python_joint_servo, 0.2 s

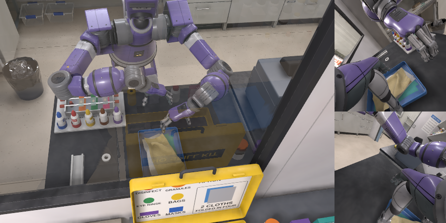R joints 112 41 -76 124 93 -63 -10, 384 4 159, 0 1 -100, -1 100 1, 96, tips 15 -13 123, 21 106 124, 4 106 125, -13 107 122. L joints 97 28 -48 86 91 -91 -46, 533 51 158, 1 0 -100, 11 99 0, 96, tips 15 12 123, 21 -104 125, 4 -106 125, -13 -107 122. Torso joints 339. Base. Camera 1257 -252 1169, -61 22 -76, 28 96 5
right.servo_j([1.948, 0.724, -1.320, 2.172, 1.629, -1.107, -0.174])
right.gripper.move(0.096)
right.move_thumb(0.015, -0.013, 0.123)
right.move_index(0.021, 0.106, 0.124)
right.move_middle(0.004, 0.106, 0.125)
right.move_ring(-0.013, 0.107, 0.122)
left.servo_j([1.699, 0.484, -0.832, 1.507, 1.596, -1.586, -0.797])
left.gripper.move(0.096)
left.move_thumb(0.015, 0.012, 0.123)
left.move_index(0.021, -0.104, 0.125)
left.move_middle(0.004, -0.106, 0.125)
left.move_ring(-0.013, -0.107, 0.122)
torso.move(0.339)
base.move(0.000, 0.000, 0.000)

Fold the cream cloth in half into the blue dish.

right.servo_j([1.947, 0.724, -1.320, 2.169, 1.630, -1.107, -0.178])
right.move_thumb(0.016, -0.012, 0.123)
right.move_index(0.021, 0.105, 0.124)
right.move_middle(0.004, 0.107, 0.126)
left.servo_j([1.699, 0.482, -0.833, 1.502, 1.595, -1.585, -0.800])
left.move_thumb(0.016, 0.012, 0.123)
left.move_index(0.021, -0.106, 0.124)
left.move_middle(0.004, -0.107, 0.125)
left.move_ring(-0.013, -0.106, 0.122)
base.move(-0.055, 0.000, -0.001)
